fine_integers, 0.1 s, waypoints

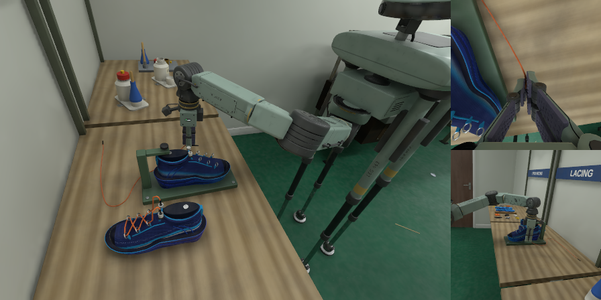R 725 -232 82, 1 0 -100, -41 -91 0, 2. Base. Camera 954 359 577, -43 -64 -64, -87 48 10
72516,-23190,8241,-30698,6513,-126,179,0,0,0

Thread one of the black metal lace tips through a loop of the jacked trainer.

68791,-20928,8797,-27591,14913,-18,32,30,-28,-1
